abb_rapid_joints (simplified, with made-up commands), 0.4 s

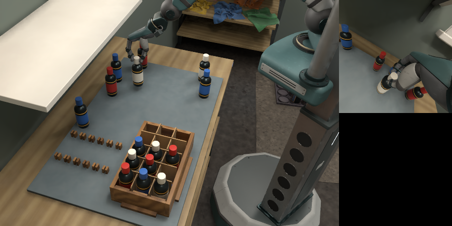R joints -45 42 98 1 19, 490 468 960, -10 18 -98, 87 50 0, 17, tips 15 29 124, 22 62 125, 4 61 125. Torso joints 698. Base. Camera -409 1058 1690, 55 -47 -69, -62 -78 4
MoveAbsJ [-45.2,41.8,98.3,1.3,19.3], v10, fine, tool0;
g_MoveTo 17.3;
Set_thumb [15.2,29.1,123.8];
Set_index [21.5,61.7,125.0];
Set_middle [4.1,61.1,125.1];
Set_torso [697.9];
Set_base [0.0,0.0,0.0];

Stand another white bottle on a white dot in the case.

MoveAbsJ [-53.2,34.9,104.2,2.4,19.5], v300, fine, tool0;
g_MoveTo 2.0;
Set_thumb [15.1,36.1,122.8];
Set_index [20.5,57.6,124.0];
Set_middle [4.1,58.1,124.1];
